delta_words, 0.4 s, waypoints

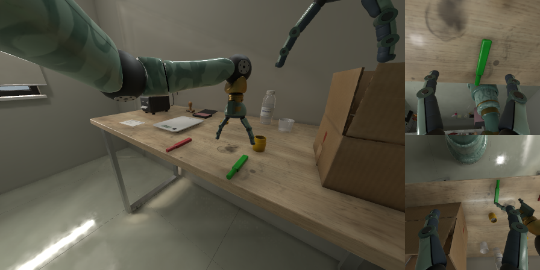R 152 -26 192, 0 100 0, -81 0 59, 83, tips 0 -49 96, 0 49 97. L 85 148 337, 1 99 -14, 84 -8 -53, 83, tips 0 50 96, 0 -49 97. Camera 1039, 0 38 93, 100 0 0

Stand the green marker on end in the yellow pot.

R right 0 tipaway 0 L right 28 down 3 near 5 tipaway 4 cw 3 tipleft 3
